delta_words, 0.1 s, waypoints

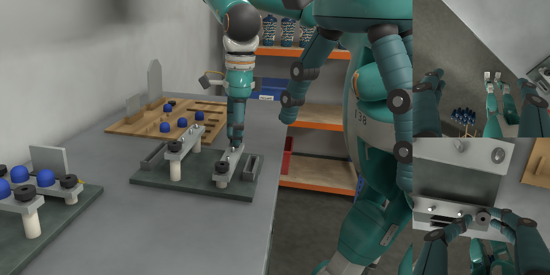R 69 266 694, 0 100 0, 3 0 100, 31, tips 0 -25 145, 12 23 147, -12 23 146. L 121 104 280, 0 100 0, -42 0 91, 126, tips 0 75 145, 12 -74 147, -12 -74 147. Base. Camera 1180, 1 36 93, 100 -2 0

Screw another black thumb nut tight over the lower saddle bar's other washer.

R left 1 up 1 cw 1 close 10t500505500i500495500m500495500 L left 1 B500500501
